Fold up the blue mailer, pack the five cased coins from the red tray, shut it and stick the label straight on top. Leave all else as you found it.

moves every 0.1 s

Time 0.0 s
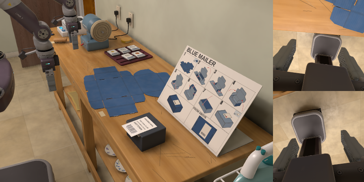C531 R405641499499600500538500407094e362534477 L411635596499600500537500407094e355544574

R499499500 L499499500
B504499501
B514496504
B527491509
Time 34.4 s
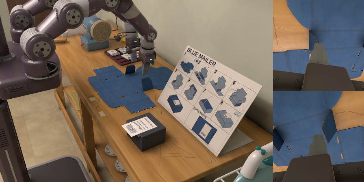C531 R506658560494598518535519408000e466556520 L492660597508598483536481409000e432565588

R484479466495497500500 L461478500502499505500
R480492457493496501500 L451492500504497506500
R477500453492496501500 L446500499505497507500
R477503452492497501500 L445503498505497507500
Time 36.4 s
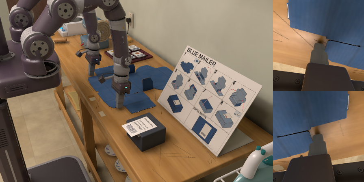C531 R476676509492599486547492412000e466552510 L431678591484599501548509413000e423554585

R496504504 L501504495
R495501507 L502500493
R496499505 L502500494
R498499502500499500500
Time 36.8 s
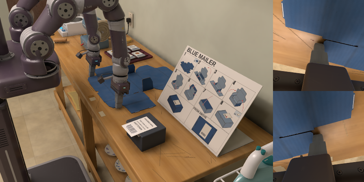C531 R474678511492599485547491412000e466554512 L431679590483599502548510413000e424554583

R498498502 L501499497
R498497502 L501497497
R498496502 L501496497
R498496502 L502495498
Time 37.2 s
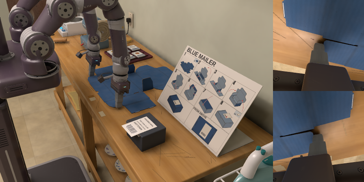C531 R475677511493599485548490413000e465553512 L431678590483599502548510413000e424554583

R498497502
hold
hold
hold
R497495502504500502500 L501494497496500498500
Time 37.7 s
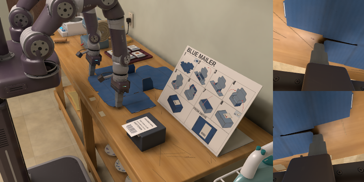C531 R475676511493599485548490413000e465552512 L432677590483599502548510413000e424553583

R497489503507500504500 L502489496493500496500
R496485504511500506500 L503485495489500494500
R495484505514500508500 L503483493486500492500
R495487506514500508500 L504485493486500492500
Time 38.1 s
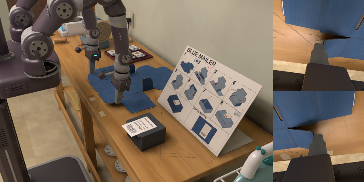C531 R474671513484599499548507412000e466547506 L432672588491599488548494413000e419548588

R495490506511500506500 L503489493488500493500
R495492506510500505500 L503492494490500494500
R496494505510500505500 L503494495491500495500
R499500500510500506500 L500500499490500495500
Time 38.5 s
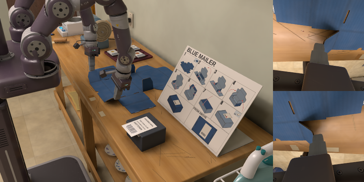C531 R472667515478597513547522414000e467546500 L434668586499597474547478415000e414547591

R502507494510500506500 L497507505490500494500
R504512489508500504500 L494511509492500495500
R505513487505499502500 L493512511495500497500
R505514487 L491514512497500499500
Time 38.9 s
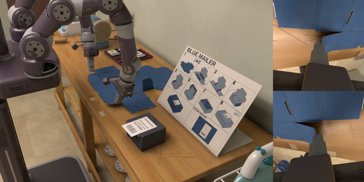C531 R474671512470592526545537419000e472552492 L432672589506592462545463419000e411553599

R505515487500500500500 L491516512
R503510494 L495511506
R499505502500500500500 L500505498501500500500
R494501508 L504501491
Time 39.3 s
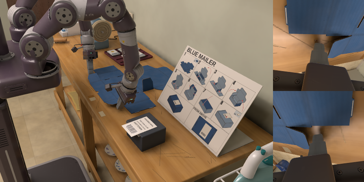C531 R476676509470592526545538419000e474557491 L431677592506592460545462419000e411558603

R492500512 L506499487
R493497510501500500500 L505497490499500499500
R495493507502500501500 L503494493
R493486510 L505486490498500499500
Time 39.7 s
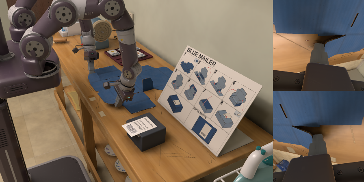C531 R474675513470591527545539419000e473556493 L433676588506592460544462419000e412557600

R491481515502500501500 L508480484498500499500
R488481519501500501500 L510481480
R488483520499500500500 L511484479500500500500
R488488521 L511489479501500501500
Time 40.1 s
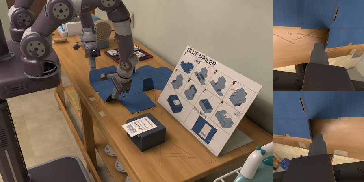C531 R469667520469591527544539419000e468549498 L437669580506591460544461419000e413550593

R488494521499500499500 L511494479502500501500
R488500520498500499500 L511499479
R488504519498500499500 L510504480501500500500
R489508518499500499500 L509509481501500501500
